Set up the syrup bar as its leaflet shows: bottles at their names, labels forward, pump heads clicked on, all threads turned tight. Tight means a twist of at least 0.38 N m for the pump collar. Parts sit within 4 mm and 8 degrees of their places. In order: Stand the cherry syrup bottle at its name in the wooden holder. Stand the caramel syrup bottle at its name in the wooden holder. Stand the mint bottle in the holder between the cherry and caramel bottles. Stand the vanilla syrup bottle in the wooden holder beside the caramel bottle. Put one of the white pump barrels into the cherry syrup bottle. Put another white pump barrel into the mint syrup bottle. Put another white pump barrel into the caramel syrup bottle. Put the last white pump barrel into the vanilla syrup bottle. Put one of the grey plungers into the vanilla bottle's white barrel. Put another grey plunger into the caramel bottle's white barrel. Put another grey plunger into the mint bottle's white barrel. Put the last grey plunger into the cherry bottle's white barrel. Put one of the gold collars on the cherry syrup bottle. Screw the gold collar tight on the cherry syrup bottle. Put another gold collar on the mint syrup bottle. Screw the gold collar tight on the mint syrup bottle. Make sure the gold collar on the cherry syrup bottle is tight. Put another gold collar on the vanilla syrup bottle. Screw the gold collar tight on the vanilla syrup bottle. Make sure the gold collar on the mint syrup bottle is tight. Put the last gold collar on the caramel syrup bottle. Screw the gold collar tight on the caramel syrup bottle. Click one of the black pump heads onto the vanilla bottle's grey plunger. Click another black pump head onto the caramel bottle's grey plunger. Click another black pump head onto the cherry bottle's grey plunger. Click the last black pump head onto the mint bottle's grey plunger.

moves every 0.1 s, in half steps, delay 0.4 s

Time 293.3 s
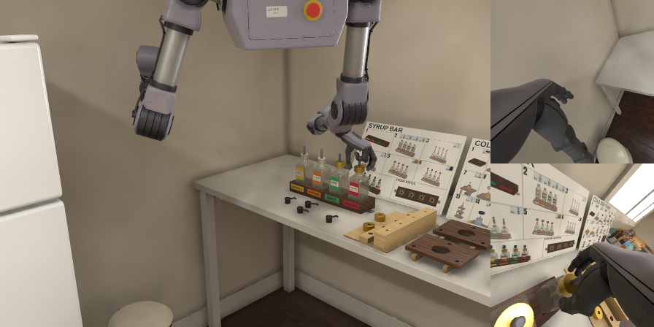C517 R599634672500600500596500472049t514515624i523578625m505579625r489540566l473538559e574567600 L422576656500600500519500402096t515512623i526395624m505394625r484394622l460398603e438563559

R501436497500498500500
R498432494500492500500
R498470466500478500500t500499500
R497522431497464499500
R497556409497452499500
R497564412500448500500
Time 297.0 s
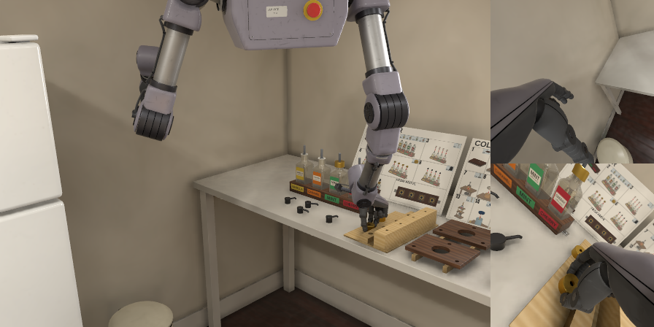C517 R597670620500600500563500578034t515520624i522569626m505569625r489540566l473538559e587559550 L422576656500600500519500402096t515512623i526395624m505394625r484394622l460398603e438563559

R500496500t502521495i499487497m500490497r500500497l500500498
R500474500500492500500r500500497l500500498
R500448500500482500500t502522494l500500498
R502424499500464500500m500490496r500500497l500500498
R500408500502450499500t503526493i499486496m500489496l500501498
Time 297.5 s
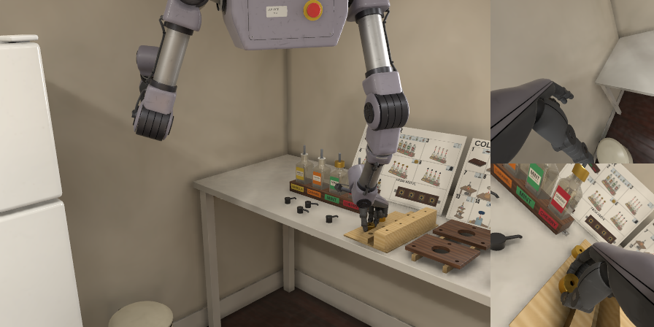C517 R597669620500600500563500578030t515523624i522568625m505568625r489540563l473538557e587559550 L422576656500600500519500402096t515512623i526395624m505394625r484394622l460398603e438563559

R500406500502442499500t503528491i499484495m500488495r500501497l500501498
R501412502500444500500t503529491l500501498
R502412503500444500500m500487495r500501498l500501498
R501412502500446500500r500501499
R499422498500454500500
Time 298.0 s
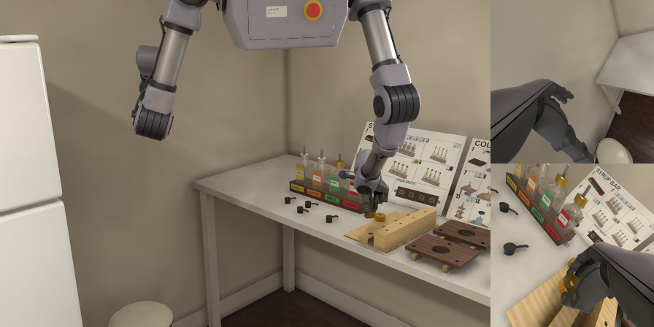C517 R597652620500600500538500592030t515523624i522568626m505568625r489540559l473538554e594550535 L422576656500600500519500402096t515512623i526395624m505394625r484394622l460398603e437563559

R499436498500464500500
R497458499500476500500
R500482500
R500496500
R500500500
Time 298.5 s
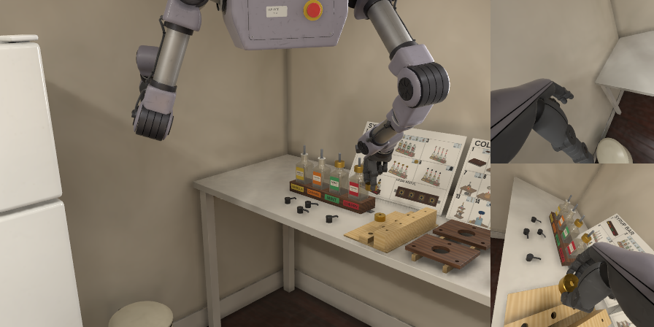C517 R597632620500600500496500600030t514523624i522568626m505567625r488542556l472539551e604540528 L422576656500600500519500402096t515512623i526395624m505394625r484394622l460398603e437563559

hold
B503498505
B510492520
B520484538
B529478554
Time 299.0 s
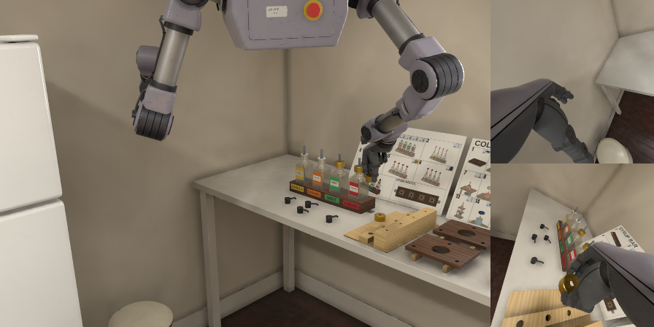C517 R597626620500600500486500599030t514523624i522568626m505567625r488542556l472540551e609536527 L422576656500600500519500402096t515512623i526395624m505394625r484394622l460398603e437563559

Rt504529491m500488495r500501499l500501499 B534475562
B534475562
B529478554
B521483540
B510491521
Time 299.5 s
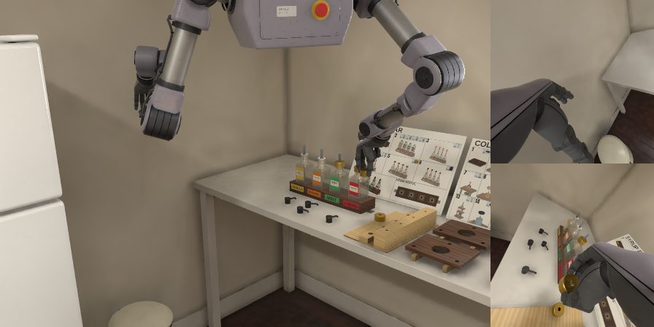C517 R595626638500600500474500597030t514523624i522568626m505567625r488542556l472540551e616536544 L417576653500600500531500405096t515512623i526395624m505394625r484394622l460398603e442563559

hold
hold
hold
hold
hold
